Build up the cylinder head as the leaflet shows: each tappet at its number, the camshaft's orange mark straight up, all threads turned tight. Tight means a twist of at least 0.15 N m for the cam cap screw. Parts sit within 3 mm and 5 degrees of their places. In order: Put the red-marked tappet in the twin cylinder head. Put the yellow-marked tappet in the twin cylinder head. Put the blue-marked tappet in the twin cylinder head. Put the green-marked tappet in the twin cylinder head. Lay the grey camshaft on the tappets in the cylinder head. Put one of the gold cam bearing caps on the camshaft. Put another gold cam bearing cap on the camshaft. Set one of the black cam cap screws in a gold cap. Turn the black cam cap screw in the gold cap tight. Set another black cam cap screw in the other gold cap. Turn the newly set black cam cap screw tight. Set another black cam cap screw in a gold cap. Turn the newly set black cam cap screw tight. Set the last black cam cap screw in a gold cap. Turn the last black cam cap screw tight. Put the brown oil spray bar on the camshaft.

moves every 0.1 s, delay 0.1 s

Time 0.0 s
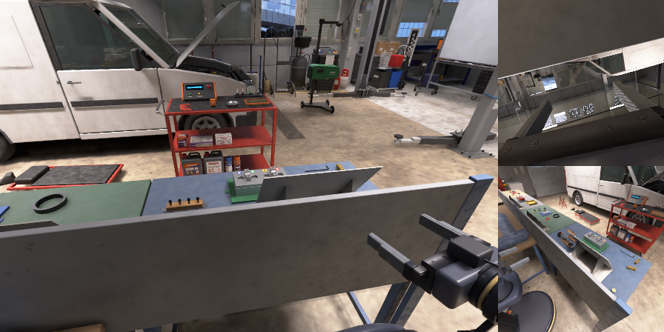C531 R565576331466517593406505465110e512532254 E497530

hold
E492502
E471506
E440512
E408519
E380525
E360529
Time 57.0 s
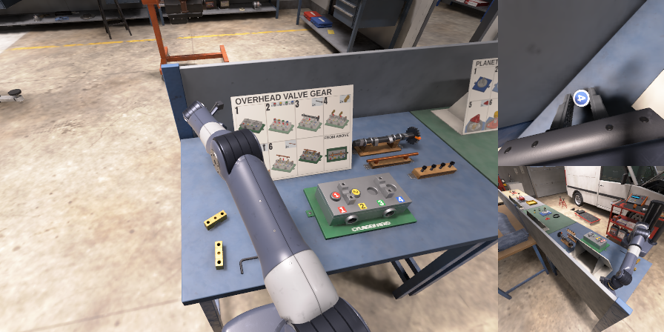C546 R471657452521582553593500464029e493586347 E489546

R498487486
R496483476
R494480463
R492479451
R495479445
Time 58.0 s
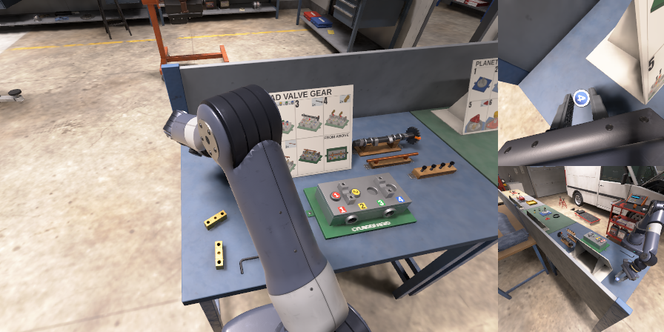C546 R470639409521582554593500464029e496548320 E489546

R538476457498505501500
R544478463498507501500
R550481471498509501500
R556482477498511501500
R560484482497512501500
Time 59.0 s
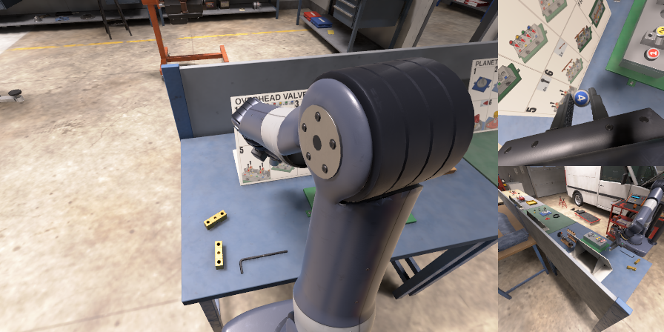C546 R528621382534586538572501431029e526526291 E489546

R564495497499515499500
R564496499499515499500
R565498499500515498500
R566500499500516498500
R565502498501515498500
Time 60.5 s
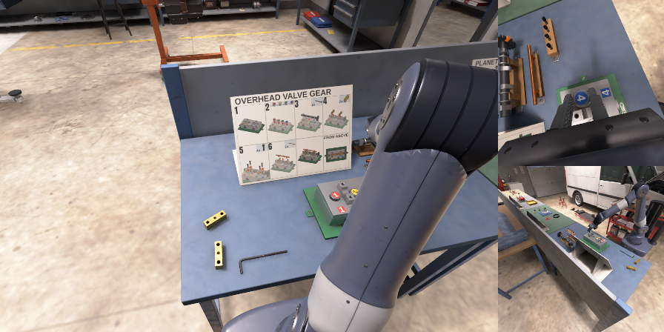C546 R612631372556582511519500402029e548533305 E489546

R501501499
hold
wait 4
R499500500
hold
hold
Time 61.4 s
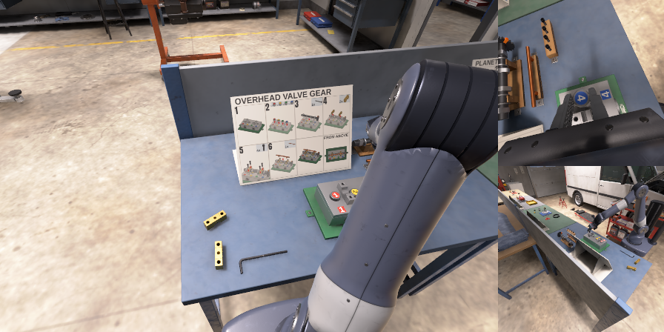C546 R613632372556582510519500402029e549533306 E489546

hold
R500502499
R499505499
R499510499
R500513500
R500513500
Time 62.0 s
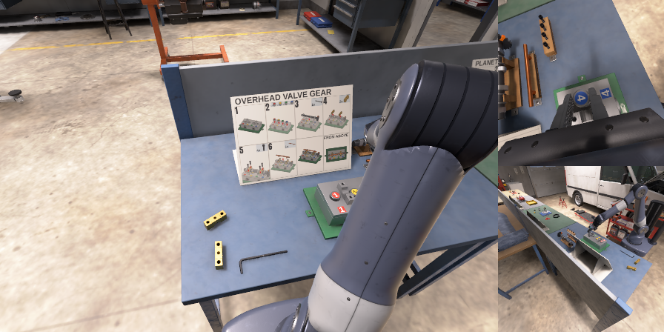C546 R613636372556582510519499402029e550534308 E489546

R500512499501500500500
R499511499
R500510499
R500508499
R500508499
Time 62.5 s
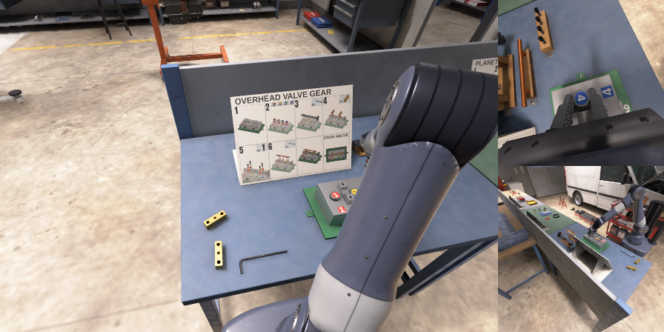C546 R613642371556582511519500402029e551536311 E489546

R500505499
R500503499
R499502499
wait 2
R500499500
hold
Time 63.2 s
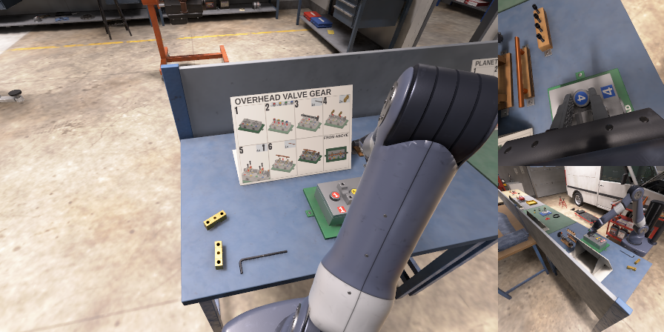C546 R613643372557582511519500402029e552537312 E489546

hold
hold
R500500499500500500510
R500500499500500500507
hold
R499498499
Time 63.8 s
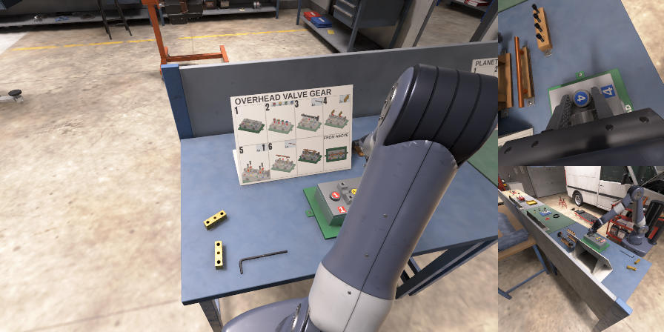C546 R613643372556582511519500402036e552537312 E489546

R499496499
R499490499
R500484500501501501500
R499479500502503504500
R499477500505506507500
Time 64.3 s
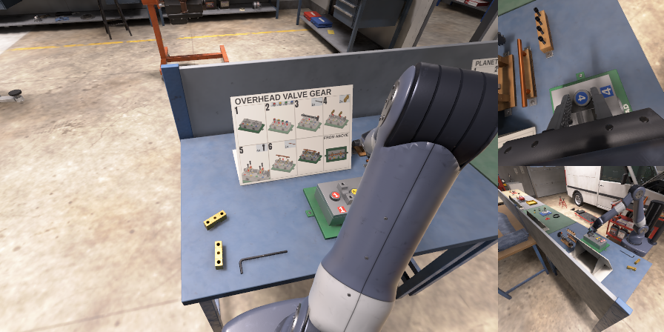C546 R612639372555582511518501402036e550535308 E489546

R498479500508510513500
R497482500510514518512
R496485501511517522500
R495486501512519524500
R496489501510518523500
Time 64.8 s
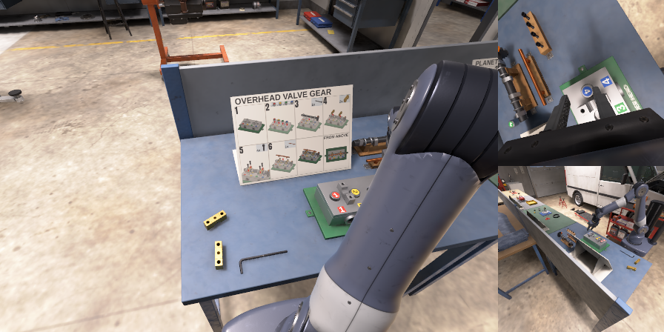C546 R611629372535592515494518402047e551532303 E489546

R496490501507516520500
R497492501505512515500
R498494500503507509500
R499497499501504505500
hold
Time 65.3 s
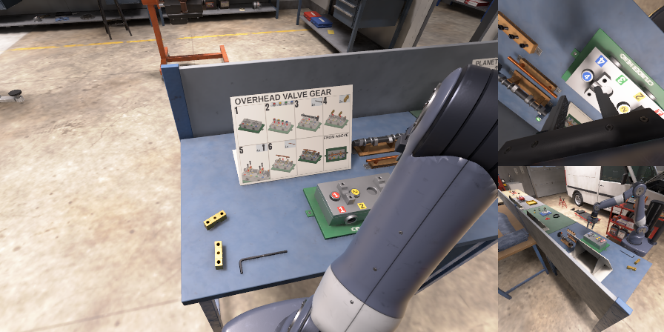C546 R609624372509597521462523410048e556533301 E489546

R500499500
hold
hold
B500496500
B501488500
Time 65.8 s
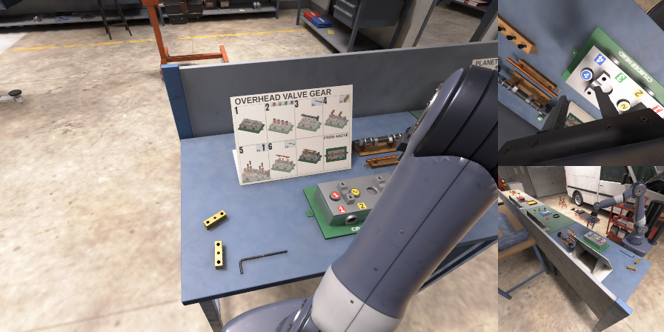C546 R609624372508597521461522411048e556533301 E489546

B501476500
B502465500
B503455500
B503447500
B503440500
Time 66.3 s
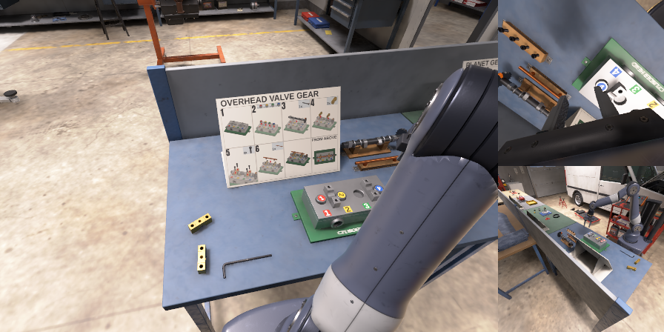C546 R609624372508597521461523411048e556533301 E489546

B504436500
B504434500
B504434500
B503435499
B503440499
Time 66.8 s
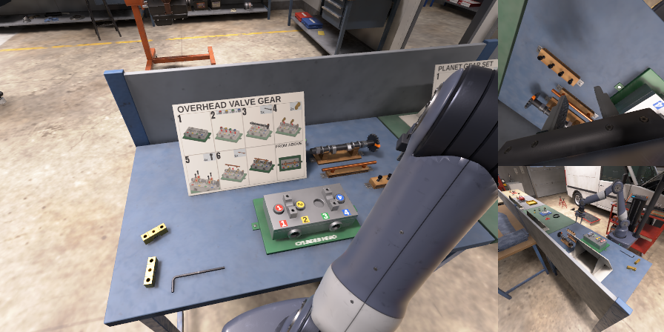C546 R609624372508597521461522411048e559533302 E489546

B503446500
B503452500
B502463500
B502473500
B501485500
